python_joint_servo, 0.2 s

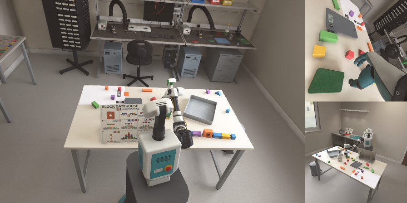R joints 54 22 80 35 -94 -35, 642 -350 86, 4 -12 -99, 83 56 -3, 51, tips 15 14 125, 24 80 125, 6 80 125, -10 40 66, -21 39 60. Torso joints 230. Base. Camera -601 342 1256, 71 -31 -63, -33 -94 10
arm.servo_j([0.944, 0.381, 1.400, 0.614, -1.642, -0.609])
arm.gripper.move(0.051)
arm.move_thumb(0.015, 0.014, 0.125)
arm.move_index(0.024, 0.080, 0.125)
arm.move_middle(0.006, 0.080, 0.125)
arm.move_ring(-0.010, 0.040, 0.066)
arm.move_little(-0.021, 0.039, 0.060)
torso.move(0.230)
base.move(0.000, 0.000, 0.000)

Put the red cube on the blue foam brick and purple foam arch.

arm.servo_j([1.091, 0.289, 1.135, 0.619, -1.610, -0.750])
arm.move_middle(0.006, 0.081, 0.125)
